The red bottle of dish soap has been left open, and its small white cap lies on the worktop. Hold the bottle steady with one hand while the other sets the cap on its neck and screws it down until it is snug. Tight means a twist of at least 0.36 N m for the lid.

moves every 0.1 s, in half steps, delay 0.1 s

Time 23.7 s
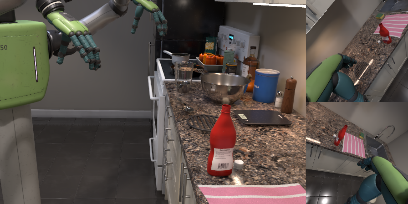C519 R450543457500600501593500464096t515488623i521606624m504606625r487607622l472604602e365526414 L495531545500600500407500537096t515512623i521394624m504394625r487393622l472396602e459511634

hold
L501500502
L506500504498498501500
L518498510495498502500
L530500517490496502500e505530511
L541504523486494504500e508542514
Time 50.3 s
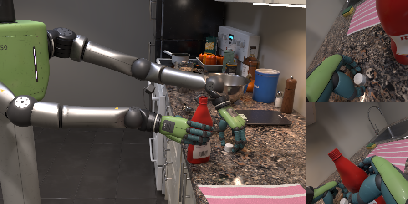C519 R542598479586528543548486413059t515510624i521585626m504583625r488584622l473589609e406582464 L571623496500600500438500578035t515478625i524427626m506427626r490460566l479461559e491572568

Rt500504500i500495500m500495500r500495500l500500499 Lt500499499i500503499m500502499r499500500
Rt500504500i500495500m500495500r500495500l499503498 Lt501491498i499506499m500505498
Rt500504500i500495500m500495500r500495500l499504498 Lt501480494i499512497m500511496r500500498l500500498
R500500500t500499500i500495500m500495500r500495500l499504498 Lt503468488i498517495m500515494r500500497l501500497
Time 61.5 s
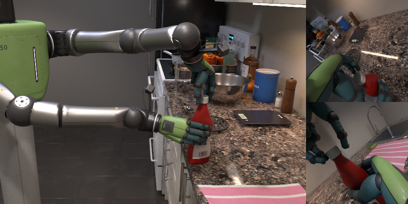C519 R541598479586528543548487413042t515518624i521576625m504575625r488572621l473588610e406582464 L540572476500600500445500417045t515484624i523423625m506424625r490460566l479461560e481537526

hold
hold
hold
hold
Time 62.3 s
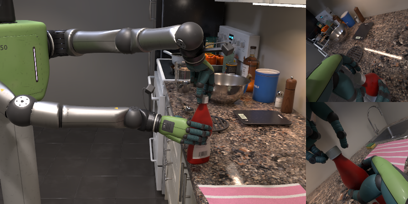C519 R541598479586528543548487413042t515518624i521576625m504575625r488572621l473588610e406582464 L540572476500600500449500414039t515480624i523426625m506426625r490460566l479461560e479537524

Lt500496500i500504500m500504500
Lt500496500i500504500
L500500500500502500500t500496500i500504500m500504500
L500500500500506500500t500496500i500504500m500504500
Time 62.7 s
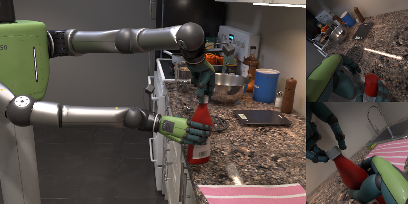C519 R541598479586528543548487413042t515518624i521576625m504575625r488572621l473588610e406582464 L541572476500600500449500414030t515476624i523431625m507431625r490460566l479461560e479537523

L502500499500518500500t500496500i500504500e520496530
L502502499500534500500t499501500i500504500m500499500
L503502501501556502500t500493498i500502499m500502499
L502502499501572502500t501480494i499507498m499508497r500500498l500499498
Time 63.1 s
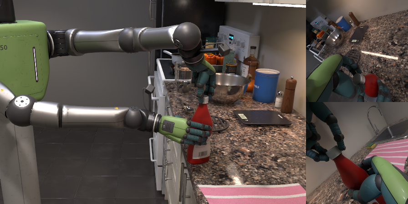C519 R541598479586528543548487413042t515518624i521576625m504575625r488572621l473588610e406582464 L541572476501600500438500422026t516474625i524434625m507433625r490460566l479461560e483536530

L502502499500578500500t503468489i498512496m499514495r500500497l501500497
L502502499498580501500t502468487i498514495m499516494l501499497e532502591
L503502501498580501500i498515495m500517494r500500497l501499497
L502502499501580502500m500517493r500500497
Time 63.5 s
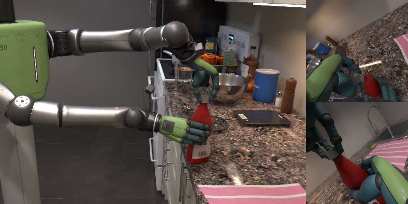C519 R541598479586528543548487413042t516518624i521576625m504575625r488572621l473588610e406582464 L541572475500600500405500468021t517470624i523436625m506433625r490460563l479461557e491538548

R502504499 L502502499501582502500l500500498
Rt499533490i499480495r501497500 L502504499498580501500r500500497l500500498
L503504501498580501500e508512560
L502504499500580500500t501470488r500499497l500499498e504510549
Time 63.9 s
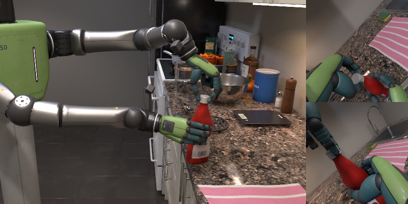C519 R542598479586528543548487413042t516518624i521576625m504574625r488572621l473588610e406581464 L540572475500600500404500527021t517470624i523436625m506433625r491460560l479460554e494540564

R500504500 L501504497500580500500e503514536
L504504498498580501500e501516522
L504504500499574503500r499499499l500499499
L504506498498564501500
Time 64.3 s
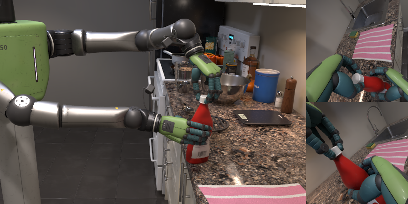C519 R541598478586528543548487413042t516518624i520576625m504574625r488572621l473588610e406581464 L540572475500600501436500577021t517470624i523436625m506433625r491459557l479459552e495543572

L501506497498556501500
L502506499501548502500t498470487r500499499l500500499
L501506497501540502500
L501504497500532500500t494469487m500514494r500499499
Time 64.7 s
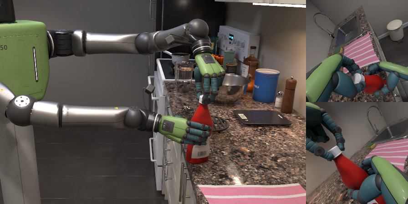C519 R541598478586528543547487413042t516518624i520576625m504574625r488572621l473588610e406582464 L540572475500600500473500596020t521471624i523436625m506435624r490458557l478458551e495545570

Rt497533490r500496500 L501504497500520500500
Lt491470487
hold
hold
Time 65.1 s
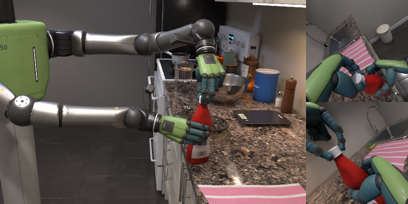C519 R541598478586528542547487413042t516518624i520576625m504574625r488571622l473588610e406582464 L540572475500600500488500599020t522470624i523436625m505435624r490457556l478458551e495546567

L502504499500522500500t489470487
L502504499501542502500
L502504499501544502500
Rt496533490r500495499 L501504497500538500500t487470487
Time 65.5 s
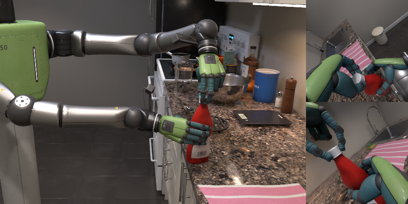C519 R541598478586528542547487413042t517518624i520576625m504574625r488571622l473588610e406582464 L540572475500600500502500600020t522470624i523436625m505436624r490457556l478458551e495546563

L502504499500524500500
hold
Lt485471487i499512496
hold
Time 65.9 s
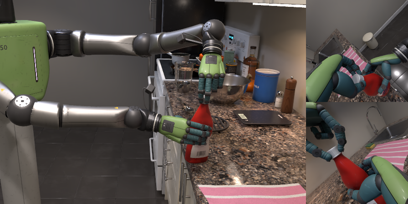C519 R541598478586528542547487413042t517518624i520576625m504574625r488570622l473588610e406582464 L540572475501600500519500598018t522469623i523438624m505435624r490457556l478458551e494545558

Rt494533490i501480496 L501506497501506502500
L504506498501524502500
L505506498500544500500
L505506496500538500500i499510496m501515493
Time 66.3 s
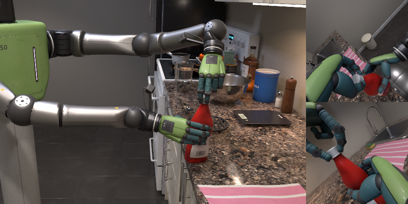C519 R541598478586528542546487412042t517518624i521577625m504574625r488570622l473588610e406581464 L540572475500600500525500597017t522469623i523439624m505435624r490457556l478458551e493544555

L501506497
Rt491532490i500478495 Lt487475489i499504499m500518492
Li499501500
Lt490479491i500501500m500516493
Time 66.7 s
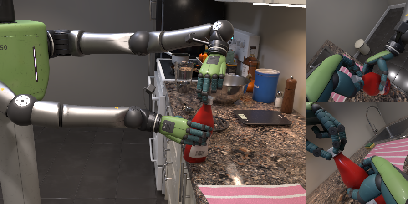C519 R542598478586528542547488412042t518519624i520578626m504574625r488570622l473588610e406581464 L541572475501600500540500592012t519466623i523445622m506433625r490457556l478458551e491541547

Rt490532489 L501504497t495491497i500501499m501507497
L499502498t500501500i500500499m501500500
L499500498501500502500t500501500i500499500m500499500
Rt489532489m501488497 L499502498501494502500t499501500i500498500m500498500
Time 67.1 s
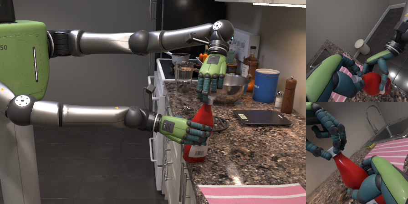C519 R542598478586528542547488413042t518519624i520578626m504574625r488570622l473588610e406581464 L541572475501600500541500591014t520467623i523444622m506433625r490457556l478458551e491541547

L501502497500482500500t498501499i500497500m500497500
L504502498500466500500t498504500i501494501m500495500e516512554
L504502498500444500500t496513500i501484502m500490500r500502503l500501501
Rt489532490r501495499 L504502498500424500500t494515501i501484502m500493500r500502506l501502505
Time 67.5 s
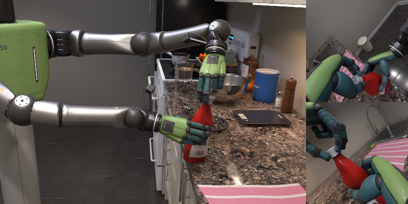C519 R542598478586528543548488413042t517519624i520577626m504575625r488570622l473588610e406581464 L541572475501600500528500596021t521471623i523440622m506429625r490457556l478458551e493543553

L502502499498414501500t493514501i500488502m501497501r500501505l500501504
L502502499498412501500t493509500m501500500r500500503l501501506
Ri500482495m501489497 L501500497498410501500t496503500r500500502e502484539
L502500499498412501500t501497500i500499500r500500502l501501504e500476515
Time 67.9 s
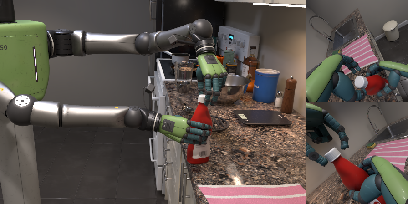C519 R541598479586528543548487413042t512517624i521575625m504574625r488572622l473588610e406581464 L541573475500600501468499595049t514488624i524424625m506423626r490459561l478460555e495545569

Rt495534489i500483496 L502500499500410500500t503495500r500500502l500500502
L502500499500412500500r500500502
Rt496534490 L501498497499410498500t502496500r500500502
L500500500500408500500
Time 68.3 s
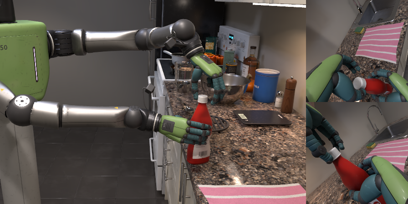C519 R541598479586528543548488413042t512517624i522575625m505574625r488572622l473588610e406581464 L541573475500600500417500555047t514486624i524423625m507423625r490459564l479461559e495541569

L499500498500410500500t501496500r500501501e488482431
Rt497534490 L500500500500412500500t500499500e484482422
L500500500500410500500e478486413
L500502500501410502500e472492405
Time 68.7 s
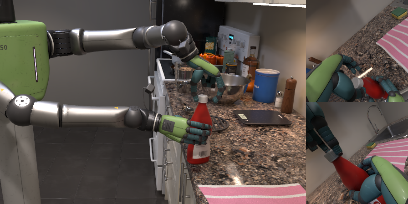C519 R541598479586528543548488413042t512517624i522575625m505574625r488572622l473588610e406581464 L542572475500600499400500492044t515482624i524423625m507423625r490460566l478461559e493537555

Rt498534490 L500502500501410502500e462494397
L498502501501410502500
L496500500501424502500
L496502500503442501500
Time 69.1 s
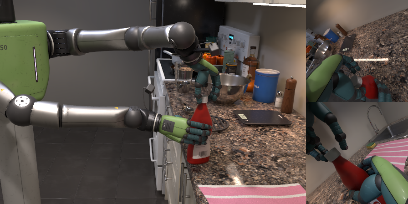C519 R541598479586528543548487413042t513517624i522575625m505574625r488572622l473588610e406581464 L542572475500600499427500431044t515483624i524423625m507423625r490460566l478461559e485536534

Rt499534490i499482496m499489497 L498502501502466499500
L500502500500488500500
hold
hold
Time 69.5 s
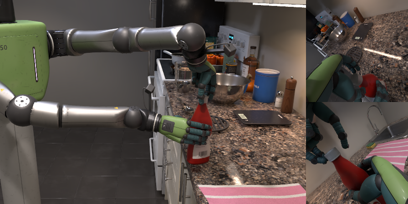C519 R541598479586528543548487413042t513517624i522575625m504574625r488572622l473588610e406581464 L541573475500600500450500414044t515483624i524423625m507423625r490460566l478461559e477536521

L497500503t500499500i500501500m500501500
Rt500534490i499482496 L495498509t500496500i500505500m500505500
L498500510
L498500505t500496500i500505500m500505500
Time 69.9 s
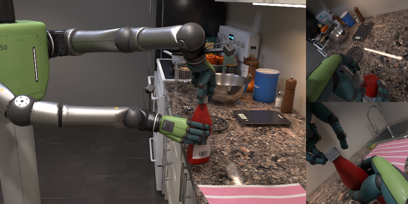C519 R541598479586528543548487413042t513517624i522575625m504574625r488572622l473588610e406581464 L541572476500600500449500414042t515481624i524425625m507425625r490460566l479461559e479536524

Lt500497500i500505500m500505500
Lt500497500i500505500m500505500
L502500499500502500500t500497500i500505500m500505500
L502500499500506500500t500497500i500505500m500505500
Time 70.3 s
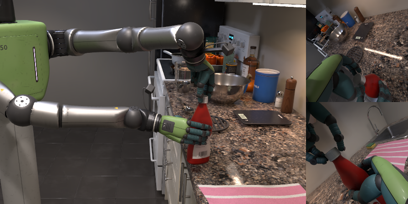C519 R541598479586528543548487413042t514517624i521575625m504574625r488572622l473588610e406582464 L540572477500600500449500414031t515477624i524432625m507431625r490460566l479461559e480536525

Rt501534490r500493498 L503500501500516500500t500496500i500505500m500505500
L502502499500530500500t500501500i500505500m500499500
L502502499500548500500i500503500
L502502499500564500500t500487497i499505498m499506498r500500499l500500499e538498579
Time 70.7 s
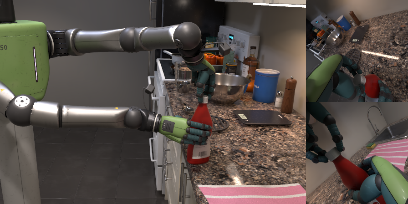C519 R541598479586528543548487413042t514517624i521575625m504574625r488571622l473588610e406582464 L541572477500600500439500421026t516476625i524436626m507435625r490460566l479461559e484536531

L502502499501570502500t501474492i498510496m499513495r500500497l500500497
L502502499501568502500t501473492i498511496m499513495l501500497
L501502497500564500500t500472491i498512496m500513495r500500497
L502502499500558500500t497470489i498514495m500514494r500500497l501499498
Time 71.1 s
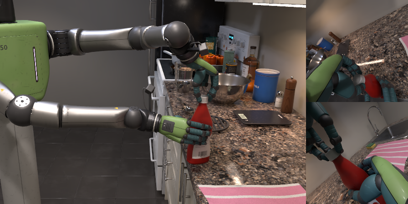C519 R541598479586528543548486413042t515517624i521575625m504574625r488571622l473588610e406582464 L541573477500600501409500459021t519473624i524438625m506437625r490460563l479461557e491537547

L502502499498550501500t494469488i498516494l501499498
L502502499498542501500t491469487r500500497l500500498e508500542
L500502500500536500500t488469488l500500498
L500502500500530500500t486470488r500499497l500500498
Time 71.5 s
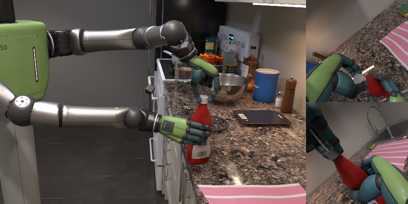C519 R541598478586528542547487413042t516517624i521575625m504574625r488570622l473588610e406582464 L541573476500600500400500495018t527472624i524438625m505439624r490460560l479460555e493538558

L502502499500518500500
Lt484470487i497515494l500499498
hold
Rm501490498r500495499 Lt482470487r499499499
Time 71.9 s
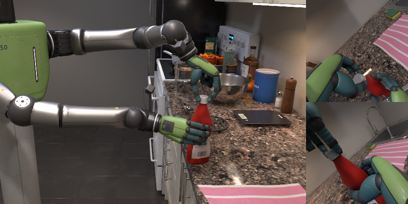C519 R542598478586528542547487413042t516517624i521575625m504574625r488570622l473588610e406582464 L541573476500600500400500508018t526472623i524438625m505439624r490459557l479459552e494538561

L500502500500506500500
L500502500500526500500
L502502499500544500500t482470487r500498499l500499499
L503502501498532501500
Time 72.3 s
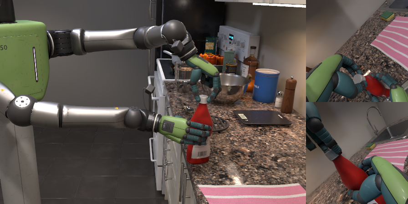C519 R541598479586528542547487413043t516517624i521575625m505574625r488570622l473588610e406582464 L541573476500600500402500520018t525471623i524438625m505438624r490459557l478459551e494538563

L500502500500514500500
hold
Lt482472488i498513496m501513494
Rt499527494i499486498m500493499r500496499 L502502499498500501500
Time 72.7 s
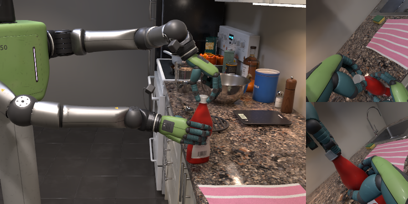C519 R542598479587528542547486413043t516517624i521575625m505574625r488570622l473588610e406582464 L541573476501600500404500529017t525470623i524439624m505438624r490457556l478458550e495539565

R500500500t499509499i500495500m500498500r500499500 L502502499498486501500
Rt500499500i500501500m500501500r500501500 L500502500500470500500
R500500500t500499500m500501500 L500502500500462500500
Rt499499500i500502500m500502500r500503500l500502499 L501502502500460500500e494488468
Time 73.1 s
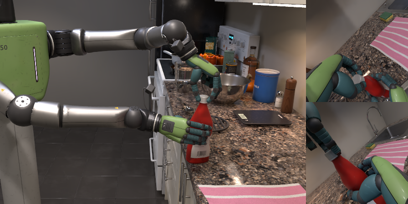C519 R542598479586528542547487413047t517513625i521577625m505575625r488571622l473588610e406582464 L540573476500600500401500513019t520471624i524440625m506436625r490457556l478458550e494539563

R497498497t499501500i500501500m500502500r500503500l500503499 L501502502500466500500t489472488i499509496m500518492
R492496493t499498499i500505500m500506500r500508500l500507498 L500502500501472502500
R485496487t498494499i500512500m500513500r500513500l499512495 L500502500501484502500i499506498
R477492484t498489499i500517500m500518500r500516500l500509496 Lt498473490i499503499
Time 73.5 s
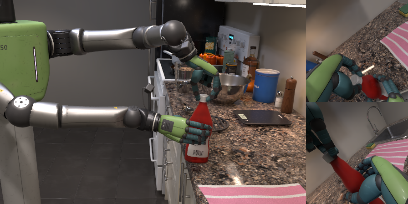C519 R541598479586528543547487413057t517508624i521581625m505579625r488577622l473592608e405582463 L541573476500600500401500489017t506470623i524445623m508432625r490457556l478458550e493537556

R464488479t498484499i500517500m500517500r500519500l499510495e470506443
R454484475t499484499i500512500m500516500r500516500e462504431 Lt506474491m497522491
R446478472t499484496i500507499m499512500r500513500e456502428 L500500500500500500500t508477493i500499501m497520492
R439470473t500495499i500505499r500508500l500502499e452498427 Lt511487498i499500500m498515495r500500499
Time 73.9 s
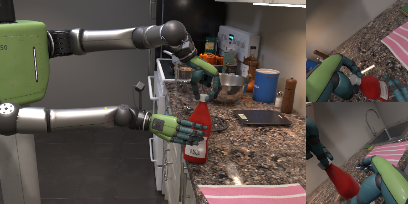C519 R532595474586528543547487413096t515489623i521602625m505601625r487599622l472603603e399583452 L541573476500600500401500488016t502470622i523446622m508432625r490457556l478458550e493537556

R438464471t501501501r500506499e451494430 Lt511492500i499498501m498513496
R443460471m500501500e454488437 Lt510488498i499500500m498514495
R452458476r500502500e461484447 Lt508482495i499503499m498514495
R461462482e470482459 Lt506477493i499505498m499514494
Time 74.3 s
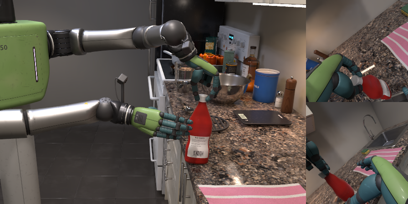C519 R519587467586528543547487413096t515487623i521606624m504606625r487606621l472605602e389582437 L541572476500600500401500488019t510473624i522444623m507434625r490457555l478458550e493537556

R474470486e479484472 Lt505474491i499507496m499516493
R482478490e485488481 Lt505472490i499509496m499518492
R491488495e493494490 Lt505474491i499508497m499517493
Re498498496 Lt505481494i499504498m499514494
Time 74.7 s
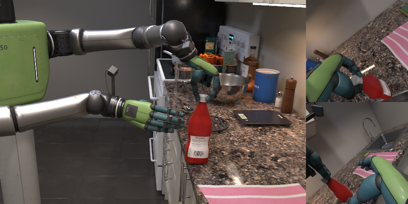C519 R514581465586528543548487413096t516488623i521606624m504606625r487607622l472605602e384579430 L541572476500600500401500488017t512472624i523445623m507434625r490457555l478458550e493537556

Lt505477492i498506497m499516493
Lt505474491i498508497m499517493
Lt505471489i498510496m499519492
hold
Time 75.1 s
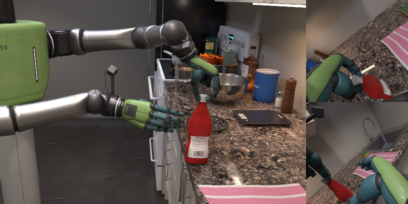C519 R514581465586528543548487413096t516488623i521606624m504606625r487607622l472605602e384579430 L541572476500600500401500488018t513472624i522444623m506434625r490457555l478458550e493537556

hold
L498502495m499519491
L495502489
L493502484
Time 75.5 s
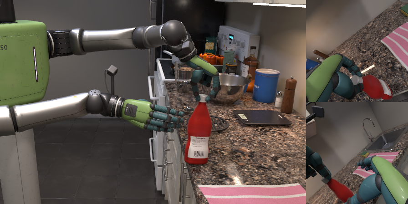C519 R514581465586528543548487413096t516488623i521606624m504606625r487607622l472605602e384579430 L540572476500600500401500488017t513472624i522444623m506434625r490457555l478458550e493537555

L491502480
L491500480t505475491i499509496m500517492
L495498485t503481494i499506497m501514494
L498494490m501513495
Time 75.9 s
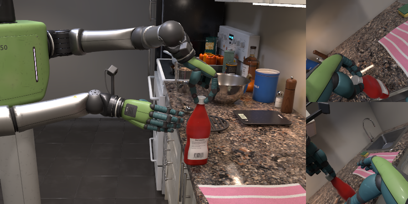C519 R514581465586528543548487413096t516488623i521606624m504606625r487607622l472605602e384579430 L538573472500600500401500488017t515472624i523444623m505435625r490457555l478458550e492537552

L502488495
L509482491500502500500t502477492i499509496m499514494
L517480484t502474491i498511496m499516493
L525482473499504498500t502471489i498512495m499518492
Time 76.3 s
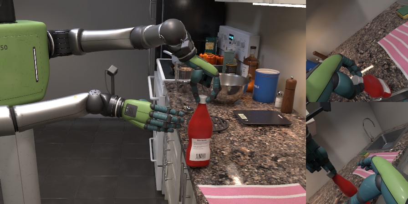C519 R514581465586528543548487413096t516488623i521606624m504606625r487607622l472605602e384579430 L540571470500600500401500489018t516472624i523443623m506435625r490457555l478458550e491536549

L532488468499506498500t502472489
L538492463500508500500
L541498459500508500500
L537502461499506498500
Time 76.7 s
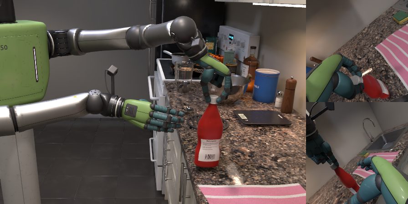C519 R514581465586528543548487413096t516488623i521606624m504606625r487607622l472605602e384579430 L547569462499600500400499494017t515472624i523444623m506435625r490457555l478458550e488535540

L530504469499506498500
L521508479
L514512487
L506510495
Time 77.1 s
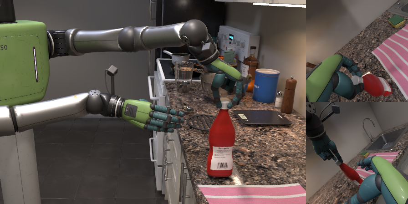C519 R514581465586528543548487413096t516488623i521606624m504606625r487607622l472605602e384579430 L553571456500600500400500497017t515472624i523444623m506435625r490457555l478458550e481536527

L501504497
hold
L500498500
hold
